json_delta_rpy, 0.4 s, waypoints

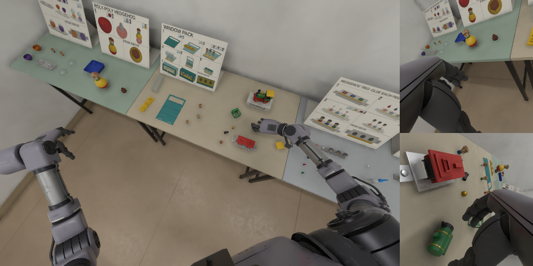R 418 -483 61, 52 -24 -82, 42 91 0, 68, tips 15 5 124, 24 89 126, 5 89 126, -11 40 66, -27 37 59. L 593 425 250, 0 0 -100, -100 0 0, 96, tips 15 12 123, 26 -105 124, 5 -106 125, -16 -106 122, -40 -102 103. Base. Camera 212 -20 882, 34 -13 -93, -36 -93 0

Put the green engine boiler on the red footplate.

{"right": {"position": {"x": -1.9, "y": 0.7, "z": -18.9}, "rotation": {"roll": 0.0, "pitch": 0.1, "yaw": 0.0}, "grip": 0.62, "thumb": {"thumb_x": 0.0, "thumb_y": 6.0, "thumb_z": 0.0}, "index": {"index_x": 0.0, "index_y": -4.0, "index_z": 0.0}, "middle": {"middle_x": 0.0, "middle_y": -5.0, "middle_z": 0.0}, "ring": {"ring_x": -0.1, "ring_y": 0.0, "ring_z": 0.1}, "little": {"little_x": -0.3, "little_y": 0.0, "little_z": -0.5}}, "left": {"position": {"x": -0.1, "y": -0.1, "z": -0.2}}, "base": {"forward": 0.1, "left": 0.0, "turn_left": 0.0}}
